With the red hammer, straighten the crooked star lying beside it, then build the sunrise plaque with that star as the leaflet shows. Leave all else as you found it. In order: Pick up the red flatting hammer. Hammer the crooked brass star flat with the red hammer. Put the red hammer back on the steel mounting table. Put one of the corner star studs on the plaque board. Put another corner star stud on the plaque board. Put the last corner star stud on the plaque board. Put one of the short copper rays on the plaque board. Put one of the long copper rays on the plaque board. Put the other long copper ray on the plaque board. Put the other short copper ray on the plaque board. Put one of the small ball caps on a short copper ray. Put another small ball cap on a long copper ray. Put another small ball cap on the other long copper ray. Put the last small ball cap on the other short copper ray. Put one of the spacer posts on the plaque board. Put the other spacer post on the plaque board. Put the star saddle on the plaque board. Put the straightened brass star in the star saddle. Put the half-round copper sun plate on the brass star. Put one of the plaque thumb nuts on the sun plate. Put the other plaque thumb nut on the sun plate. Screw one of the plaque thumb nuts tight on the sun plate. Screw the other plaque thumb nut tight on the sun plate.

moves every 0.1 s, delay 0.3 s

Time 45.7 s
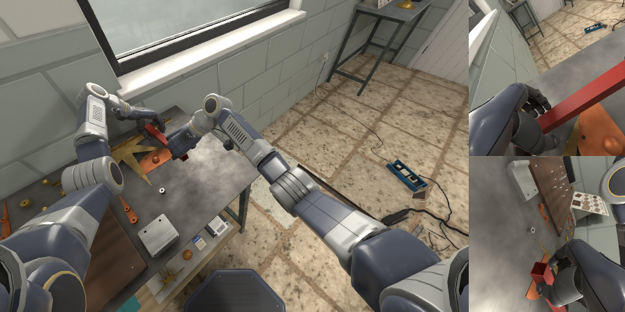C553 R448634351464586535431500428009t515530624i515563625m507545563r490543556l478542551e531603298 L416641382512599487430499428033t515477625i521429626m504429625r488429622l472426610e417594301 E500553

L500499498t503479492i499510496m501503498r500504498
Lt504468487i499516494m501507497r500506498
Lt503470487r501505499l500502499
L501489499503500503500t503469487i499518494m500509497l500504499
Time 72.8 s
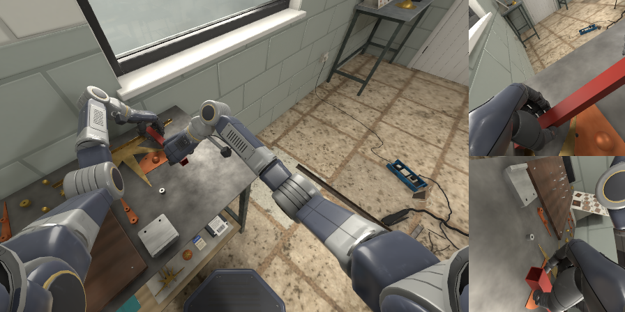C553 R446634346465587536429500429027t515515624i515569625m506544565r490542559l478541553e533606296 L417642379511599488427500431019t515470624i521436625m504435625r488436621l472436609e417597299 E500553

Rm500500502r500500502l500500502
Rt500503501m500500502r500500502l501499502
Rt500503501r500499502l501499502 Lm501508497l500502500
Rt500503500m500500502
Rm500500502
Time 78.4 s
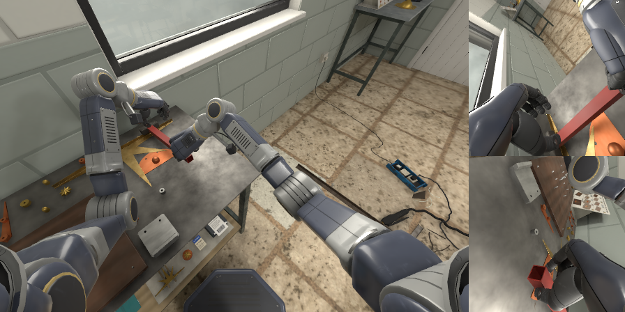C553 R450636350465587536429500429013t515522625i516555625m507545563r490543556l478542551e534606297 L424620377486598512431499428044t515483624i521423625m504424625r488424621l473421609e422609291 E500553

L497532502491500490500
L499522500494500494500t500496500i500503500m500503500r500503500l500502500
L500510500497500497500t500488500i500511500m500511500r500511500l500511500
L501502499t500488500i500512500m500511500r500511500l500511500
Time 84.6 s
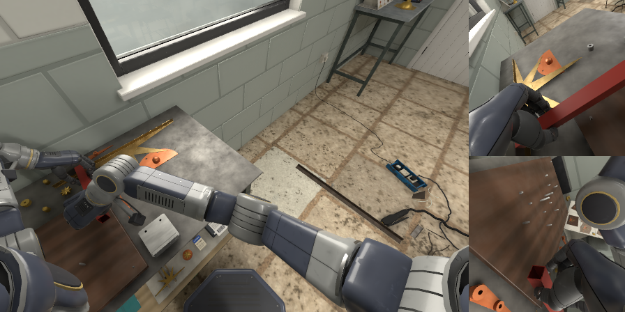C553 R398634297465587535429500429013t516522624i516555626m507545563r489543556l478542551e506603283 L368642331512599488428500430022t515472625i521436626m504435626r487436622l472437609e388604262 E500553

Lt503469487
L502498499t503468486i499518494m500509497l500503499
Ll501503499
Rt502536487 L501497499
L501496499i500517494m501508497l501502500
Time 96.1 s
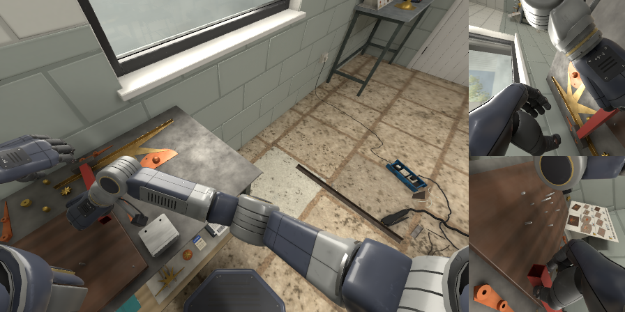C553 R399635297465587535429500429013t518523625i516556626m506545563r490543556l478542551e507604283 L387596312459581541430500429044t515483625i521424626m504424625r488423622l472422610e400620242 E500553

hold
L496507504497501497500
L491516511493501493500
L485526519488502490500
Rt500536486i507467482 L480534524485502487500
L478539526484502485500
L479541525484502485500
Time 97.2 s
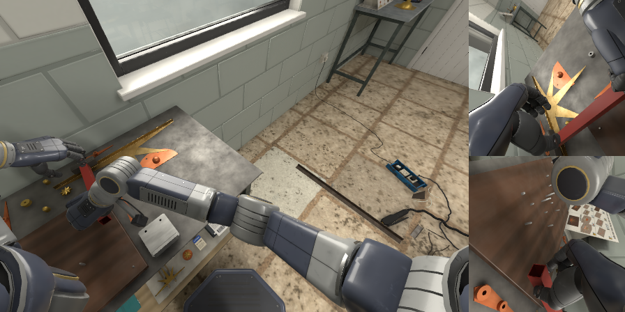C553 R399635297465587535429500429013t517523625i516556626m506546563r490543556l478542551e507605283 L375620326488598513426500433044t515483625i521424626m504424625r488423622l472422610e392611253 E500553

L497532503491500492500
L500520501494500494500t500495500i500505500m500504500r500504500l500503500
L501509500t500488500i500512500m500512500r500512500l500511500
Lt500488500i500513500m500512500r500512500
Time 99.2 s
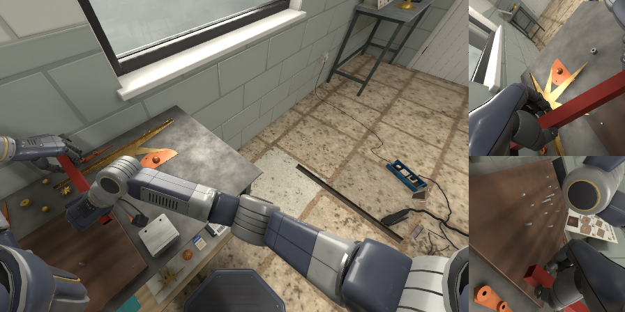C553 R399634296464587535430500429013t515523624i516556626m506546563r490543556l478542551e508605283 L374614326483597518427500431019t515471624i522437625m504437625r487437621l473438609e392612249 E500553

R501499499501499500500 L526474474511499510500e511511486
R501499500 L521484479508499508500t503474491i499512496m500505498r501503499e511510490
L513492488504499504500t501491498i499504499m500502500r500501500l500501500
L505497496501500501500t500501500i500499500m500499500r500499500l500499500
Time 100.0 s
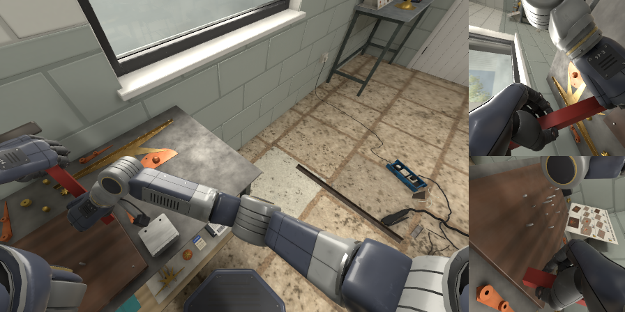C553 R400635296464586535430500428013t514523624i516556626m506546563r490543556l478542551e508605283 L387595311458581542430500429023t515474625i522436626m504436625r487437621l473437610e398618238 E500553

Rt506535487 Lm500491500r500490500l500489500
Lt500505500l499491500
Li499498500
hold
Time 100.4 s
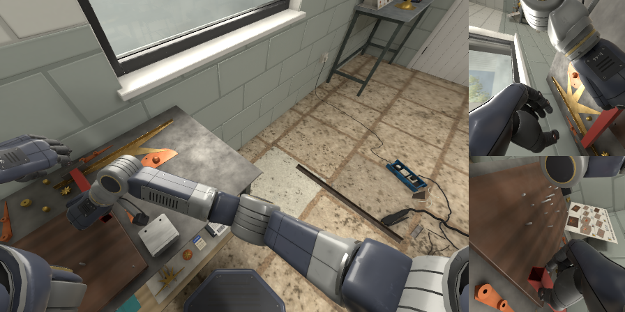C553 R400634296464587535430500429012t510524624i516557626m506546563r490543556l478542551e508605283 L388595311458581541430500429037t515480624i522428626m504427625r487428622l473428610e398618238 E500553

Rt508535487
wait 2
L494507505497499497500
L486516512494499493500
Rt509535487 L477526520490499489500
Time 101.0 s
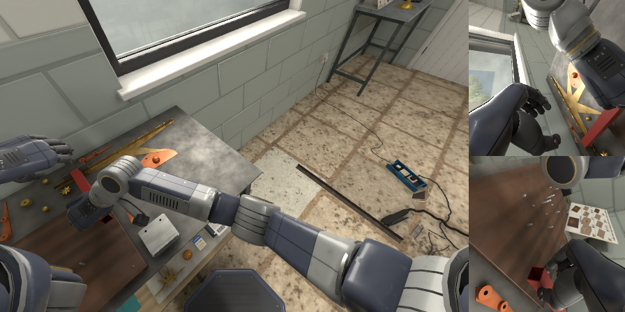C553 R400634296464587535430500429012t511524624i516557626m506546563r490543556l478542551e507605283 L387595311458581541430500429044t515483625i521424625m504424625r487423622l472421610e397618238 E500553

L470534525487498486500
L467539527485497484500
L467542527484497483500
L470543525485498484500
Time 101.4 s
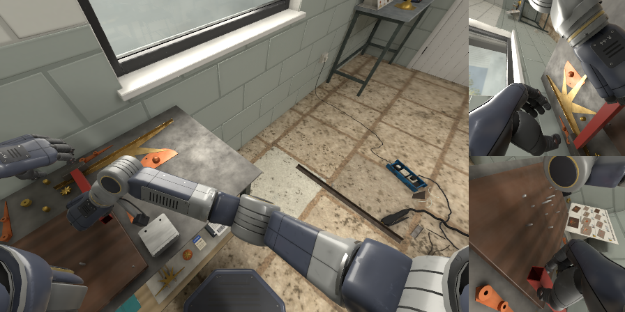C553 R400634296464587535430500428012t511524624i516557626m506546563r490543556l478542551e507605283 L380604317469590530431500428044t515483625i521424625m504424625r487423622l472421610e394615243 E500553

L475544521486498485500
Rt510535487 L483544514487499486500
L490544508489499487500e493484521
L496536504492499490500e495487516
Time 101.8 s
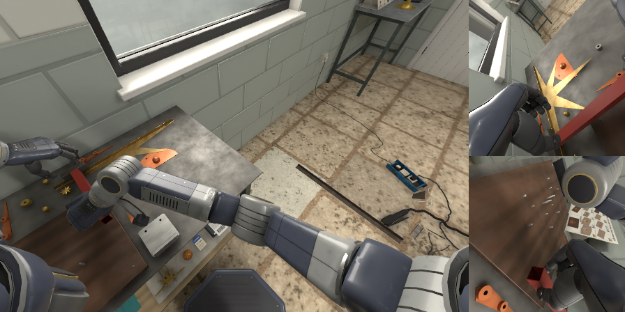C553 R400634296464587535430500428012t511524624i516557626m506546563r490543556l478542551e508605283 L367624328493600507434500425044t515483625i521424625m504424625r487423622l472421610e388607253 E500553

L499525501494500494500t500496500i500503500m500502500r500502500l500501500e498491514
L500512499497500497500t500494500i500505500m500505500r500505500l500503500
Lt500494500i500505500
Lt500495500i500505500m500505500r500505500l500503500
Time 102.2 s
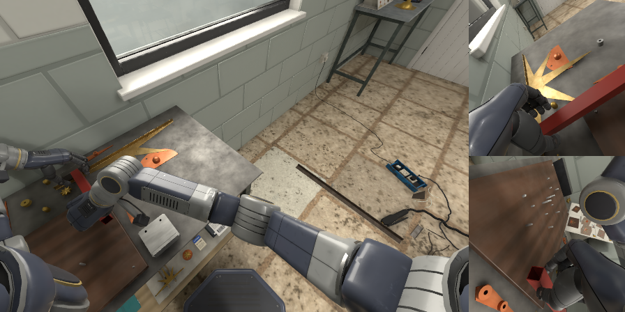C553 R400634296464587535430500428012t512524624i516556626m506546563r490543556l478542551e508605283 L363642331511599491434500424044t515483625i521424625m504424625r487423622l472421610e386602261 E500553

Rt511536486i507468482 Lt500495500i500505500m500505500r500505500l500503500
L501499499t500495500i500505500m500505500r500505500l500503500
Lt500495500i500506500m500505500r500505500l500504500
Lt500495500i500506500m500505500r500505500l500504500
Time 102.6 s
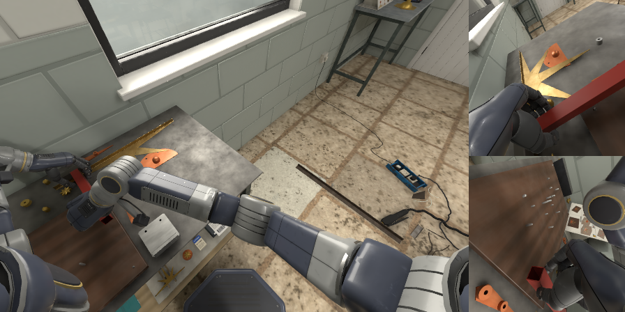C553 R400634296464587535430500428012t512524624i516557626m506546563r490543556l478542551e508605283 L363644331513599489434500425030t515476625i521431626m504430625r487429622l472425610e386601261 E500553

Lt500495500i500500499m500499500r500505500l500504500
Lt501490497i500506498m500502499r500501500l500509500
Lt502477492i500512496m501505498r500503499
Rt512536486i507468483 Lt503467485i499519493m501510496r501506498
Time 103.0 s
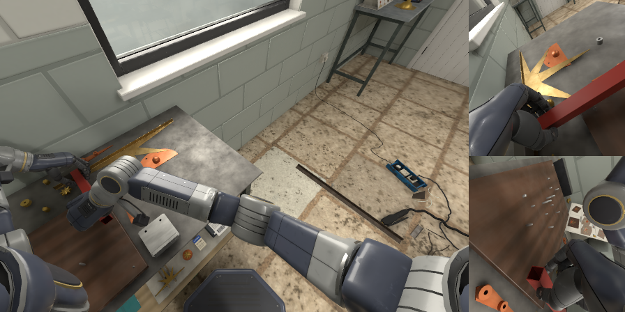C553 R400634296464587535430500428012t512524624i516557626m506546563r490543556l478542551e508605283 L363644331513599489434500425022t515472625i521435626m504435626r487435622l472430610e385601261 E500553

Ll501504499
Lt503468486i499519494m500510497
hold
hold
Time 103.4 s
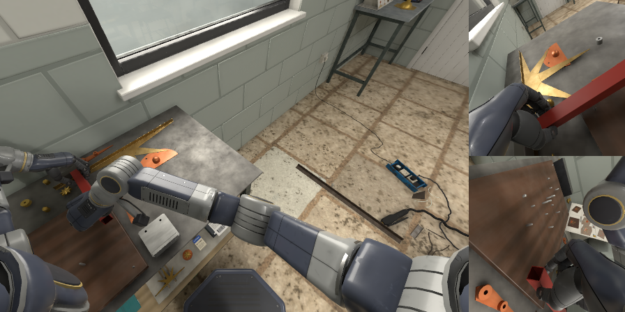C553 R400634296464587535430500428012t512523624i516556626m506546563r490543556l478542551e508605283 L363644331513599489434500425019t515470624i521436625m504435625r488435622l473436609e386601261 E500553

Rt511531489i506472486 Ll500502500
Rt505514498i502488496
Rt500499500i500501500
Rt500498500i500502500
Rt500498500i499503500
Rt500497499i499503499
Rt501493499i499514499m500498503r500500503l501498502
Rt502496500i499514500m500499504r500499504l501497503
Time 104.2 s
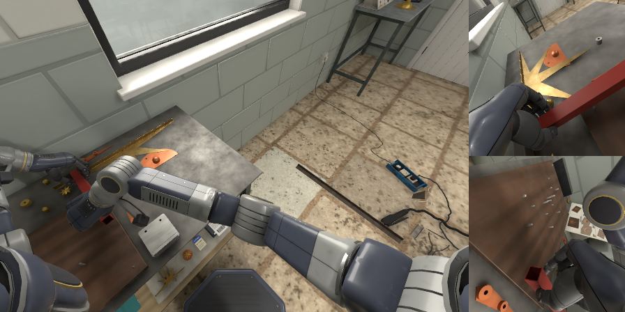C553 R400634296464587535430500428017t512520625i516559626m506546563r490543556l478542551e508605283 L363644331513599489434500425019t516470624i521436626m504436625r488436622l472436610e386601261 E500553

Rt502501500m500499507r500498507l500498505
Rt502504500m500500506
Rt501504500m500500506r500501503l500499503
Rm500499503r500500502l501500502
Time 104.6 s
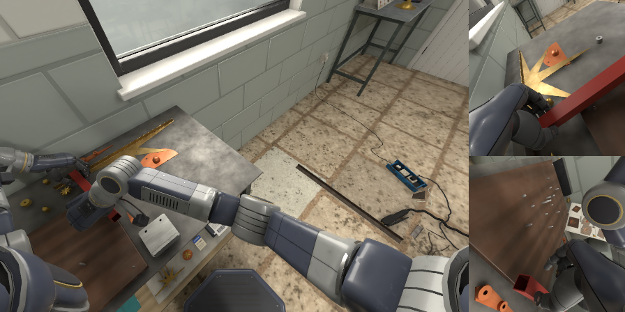C553 R400634296464587535430500428027t514516624i515573626m506544567r490541560l479539554e508605283 L363644331513599489435500424019t517470624i521435626m504436625r488437621l473438610e386602261 E500553

Rm500500502r500500502l501500502
Rt501502500m500500502r500499502 Lt501467486i499519493l500502499
Rl500500501
Rl500500501
hold
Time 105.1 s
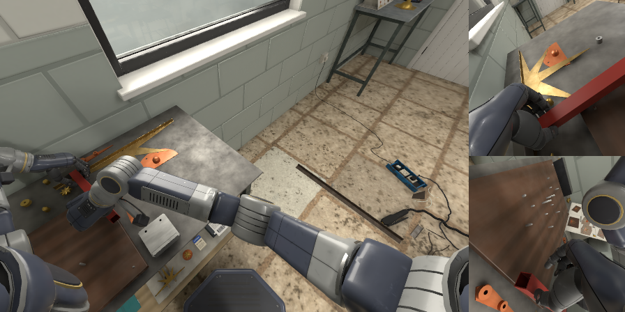C553 R400634296464587535430500429024t515520624i515574626m506543574r490541565l479539558e508605283 L363644331513599489434500425019t516470624i521436626m504436625r488437621l472438609e386601261 E500553

R504492496 Ll501501500
R509484492
R520479491
R531477492 L502496499
R539480494 L502492499
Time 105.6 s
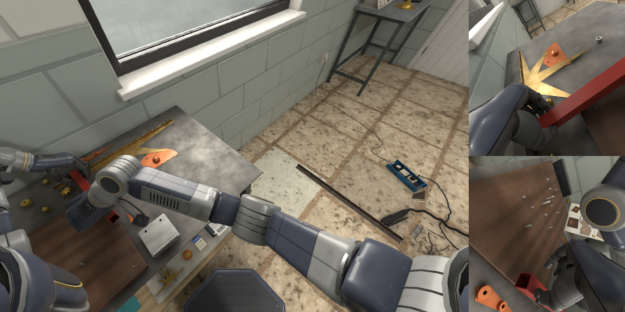C553 R401631295464587535430500428023t515520624i515574626m506543574r490541566l479539559e509605283 L363644331513599489434500425019t517470624i520435626m504436625r488437621l473438609e386601261 E500553

R541485496 L502487499
R534490497 L501481499
R525494498 L500475499t500468486m501509496
R514497498 L500474499
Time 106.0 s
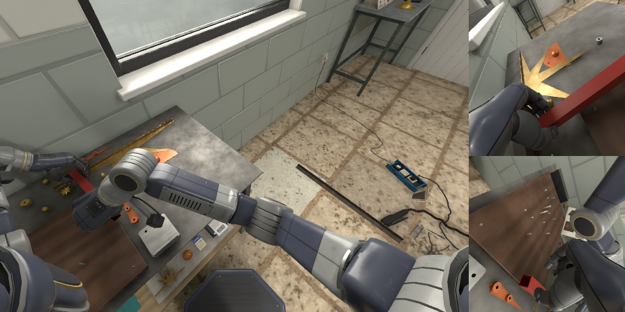C553 R416623292464586535430500428023t515521624i515574626m506543574r490541566l479539559e519612284 L363642331513599489434500425019t516470624i520436626m504436625r488437621l473438609e386601261 E500553

R506498498 L501477499
R502499499 L501485498
hold
hold
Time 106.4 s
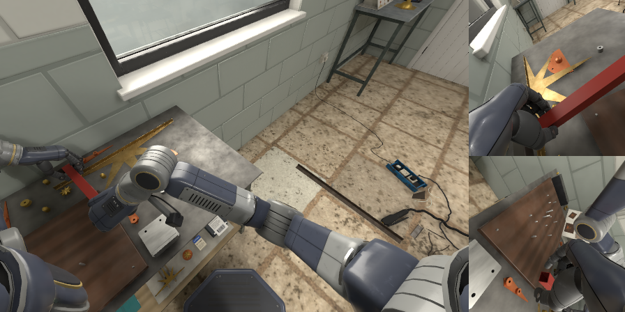C553 R423621292464586535430500428023t515521624i515574626m506543574r490541566l479539559e522614284 L363634331513599489434500425019t516470624i520436626m504436625r488437621l473438609e384599261 E500553

hold
hold
R512498499 L515497501500505500500
R525498499 L530498504501511501500
R540498499 L547499508502517501500
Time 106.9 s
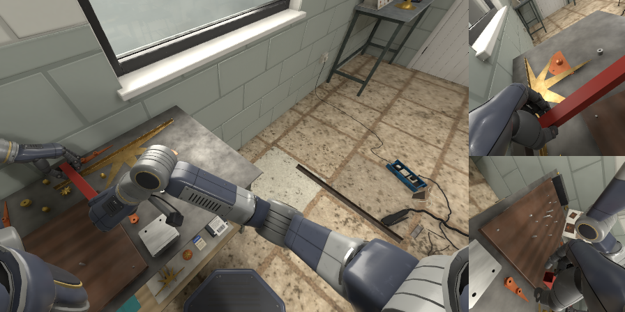C553 R423621292464587535430500428023t515521624i515574626m506543574r490541566l479539559e522614284 L363632331513599489434500424019t516470624i520436626m504436625r488437621l473438609e384599261 E500553

R552497499 L558499510502522501500e513511509
R558496499 L564500511502524501500e513509511
R559496499 L565500510502524501500e514508514
R554497499 L565501510502525501500t499468486l499500500e515506517
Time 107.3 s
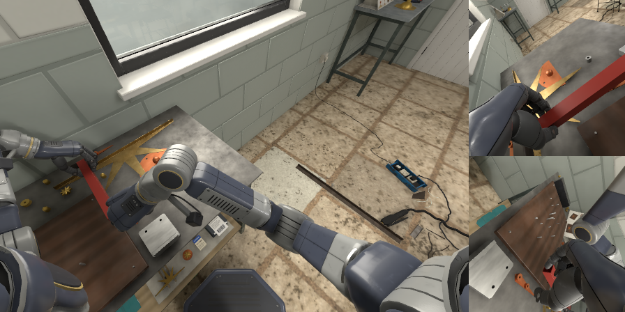C553 R438620292464586535430500428023t515521624i515574626m506543574r490541566l479539559e533620281 L381633334509599488418500442019t516470624i520436626m504436625r488437621l473438609e388604264 E500553

R547497498 L565500510503525500500e515504520
R536498498 L565500510503524500500e516501523
R524499499 L565500510502524500500e518499526
R513499499 L565501511502525500500e520496529
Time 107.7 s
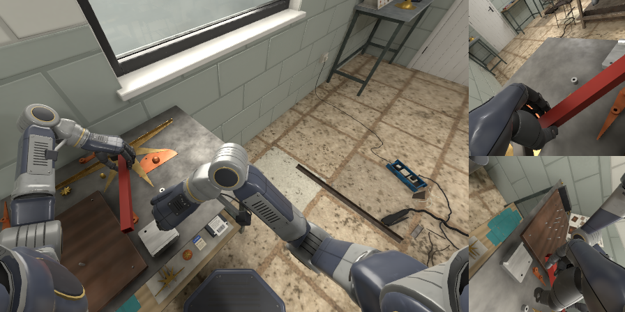C553 R461619292463586535430500429023t515521624i515574626m506543574r490541566l479539559e544627272 L408635339503599490403500477019t516470624i520436626m504436625r488437621l472438609e394607271 E500553

L564501511503525499500e522493531
L564500510503524499500e524490532
L564500510503524499500l501501500e528487534
L564500510503524499500e534485535
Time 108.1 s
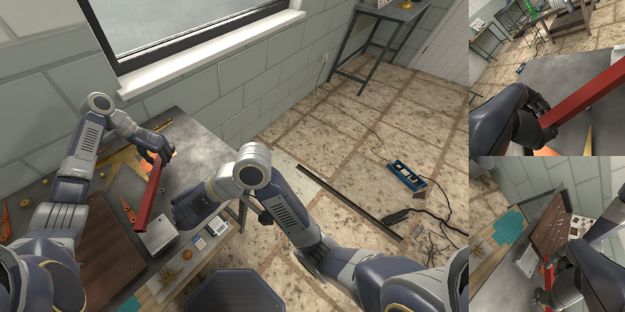C553 R467618292464586535430500429023t515521624i515574626m506543574r490541566l479539559e546628269 L436637344499600493401500514019t516470624i520436626m504436625r488437621l472437609e403605283 E500553

L564500510503524499500e539482535
L560500509502523498500e542479532
L554499508502520498500e543478528
L541498506502516499500
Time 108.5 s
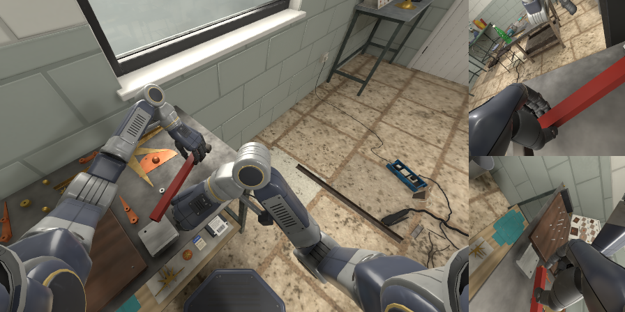C553 R467618292464587535430500428023t515521624i515574626m506543574r490541566l479539559e546628269 L464638350499600497413500549019t516470624i520436626m504436625r488437621l473437609e417599298 E500553

L527498503502511500500
L513497501501505500500
hold
hold
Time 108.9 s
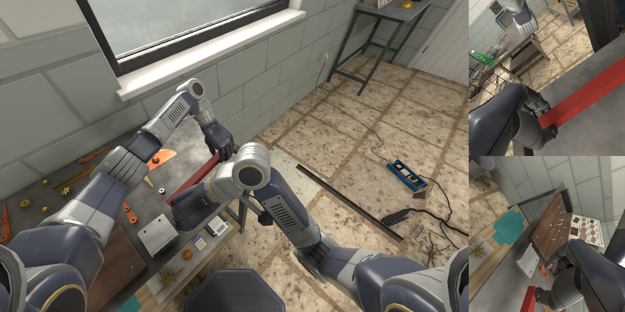C553 R467619292464587535430500428023t515521624i515574626m506543574r490541566l479539559e546628269 L482639353500600499428500569019t516470624i520436626m504436625r488437621l473437609e433592307 E500553

hold
hold
hold
R500500499 L500498499
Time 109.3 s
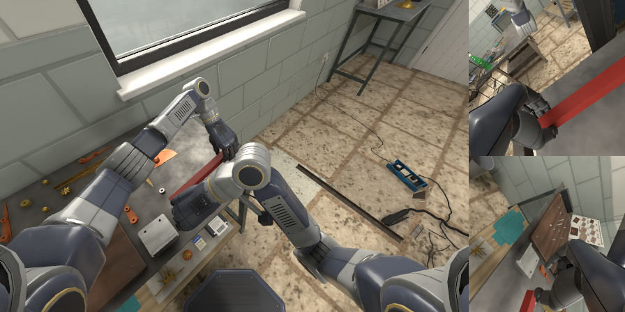C553 R467619292464587535430500428023t515521624i515574626m506543574r490541566l479539559e546628269 L483639353500600500429500570019t516470624i520436626m504436625r488437621l473437609e434591307 E500553

L499498499
R500500499
R500500499
hold
hold
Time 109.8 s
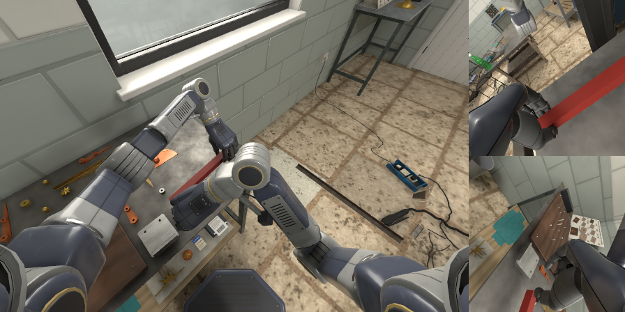C553 R467619292464587535430500428023t515521624i515574626m506543574r490541566l479539559e546628269 L483640353500600500429500570019t516470624i520436626m504436625r488437621l473437609e434591307 E500553

L501505498499503501500
L501512498498505502500
L501515498498504503500
L501514499499503502500
L500512498t498468486
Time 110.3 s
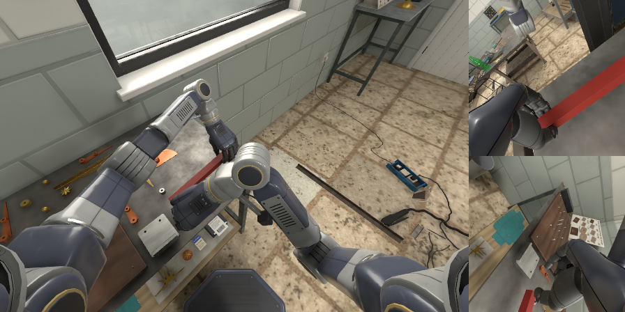C553 R467619292464587535430500429023t515521624i515574626m506543574r490541566l479539559e546628269 L483643353498600498431500573019t516470624i520436626m504436625r488437621l473437609e437591308 E500553

L500509498
L500504498
hold
hold
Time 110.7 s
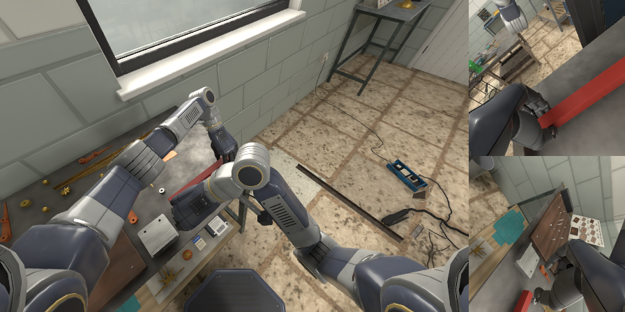C553 R467619292464587535430500429023t515521624i515574626m506543574r490541566l479539559e546628269 L483650353497600497433500574019t515470624i520436626m504436625r488437621l473437609e441591308 E500553

L500499499t498475490i500515495m500507497r500503499
Lt499491498i500505499m500502499r500501500
Lt500501500i500499500m500499500r500499500l500499500
L500498498t500502500i500498500m500498500r500498500l500497500
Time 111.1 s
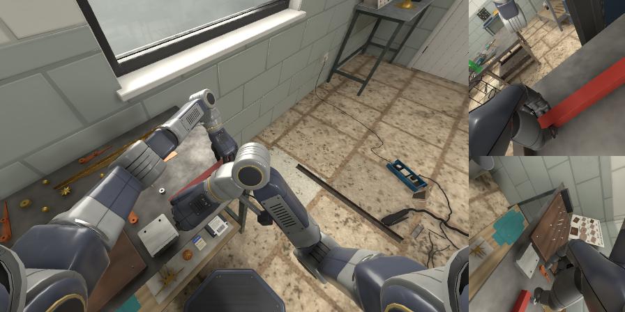C553 R467619292464587535430500428023t515521624i515574626m506543574r490541566l479539559e546628269 L483651353497600497433500575019t515470624i520436626m504436625r488437621l473437609e441591308 E500553

Lt500502500i500497500m500497500r500496500l500496500
Lt500503500i500496500m500496500r500495500l500495500
Lt500512499i500489499m500489500r500489500l500486500
Lr500490500
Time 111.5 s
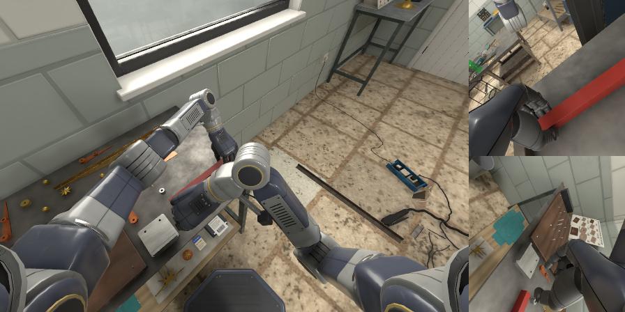C553 R467619292464587535430500428023t515521624i515574626m506543574r490541566l479539559e546628270 L483650353497600497433500574024t515473625i520433626m504434625r488434622l473435609e441591308 E500553

Lt500508500l500491500
Lt500502500
hold
hold
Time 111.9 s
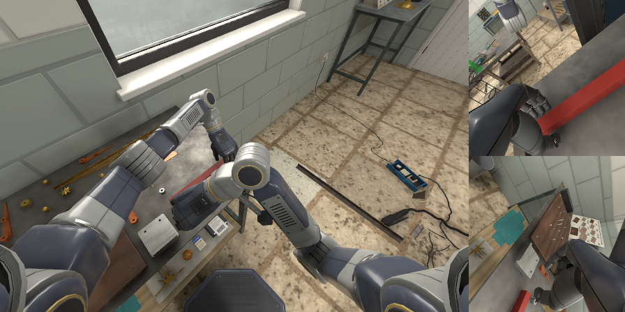C553 R467619292464587535430500429023t515521624i515574626m506543574r490541566l479539559e546628270 L483650353497600497433500574046t515484624i520423625m504423625r488423622l473421610e441591308 E500553

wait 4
L500498499
L500492499
L500484499
L500478499
L500475498
L500478498
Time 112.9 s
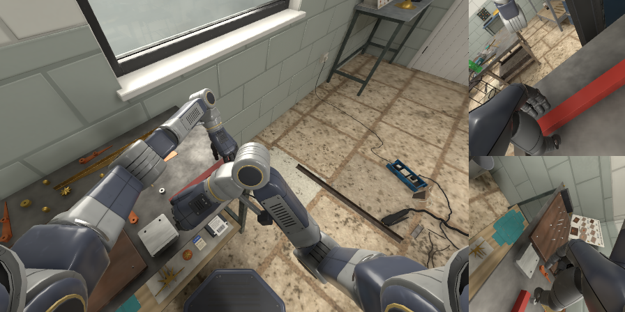C553 R467619292464587535430500428023t515521624i515574626m506543574r490541566l479539559e546628270 L483648353497600497433500574046t515484624i520422625m504423625r488423622l473420610e440590308 E500553

L500484499
hold
hold
L500499498
